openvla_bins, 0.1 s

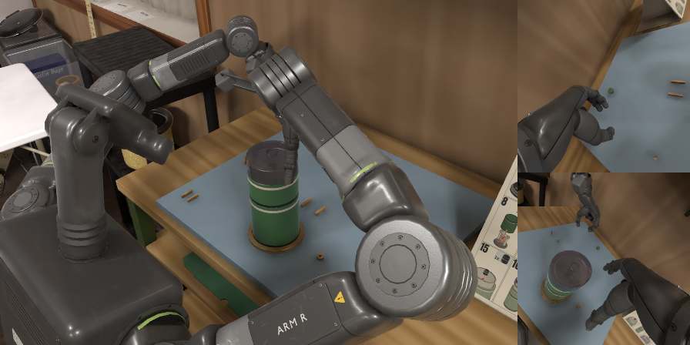R 77 -24 885, 5 80 59, 47 -55 70, 96, tips 15 -12 123, 24 106 124, 6 106 126, -10 40 66, -21 39 60. L 81 -124 1192, 6 81 58, -100 7 0, 40, tips 15 -21 124, 24 -76 125, 6 -77 125, -10 -40 66, -21 -39 59. Base. Camera 745, -6 -81 -59

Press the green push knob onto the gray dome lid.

140 138 120 128 125 127 255 128 128 128 128 128 128 128 128 128 128 128 128 128 128 128 145 132 130 127 116 120 100 128 128 128 128 128 128 128 127 128 128 128 128 128 128 128 128 128 128
